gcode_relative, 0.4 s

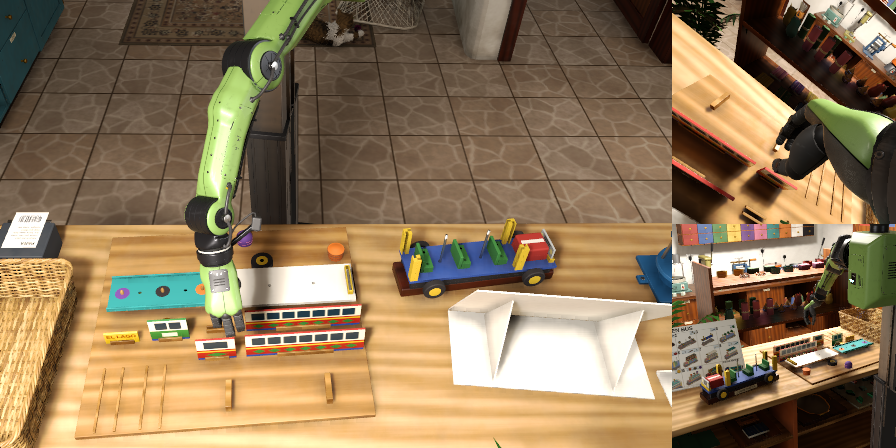R -61 -768 164, 1 14 -99, 27 -95 -14, 21, tips 15 29 124, 24 65 125, 6 65 126, -10 40 66. Base. Camera 160 -1472 1172, -4 70 -72, 99 10 4

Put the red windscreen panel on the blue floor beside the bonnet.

G91 G1 X5.6 Y1.4 Z1.8 A-0.2 B0.0 C0.0 S21.1
M100 (base) -24.7 0.5 -2.2
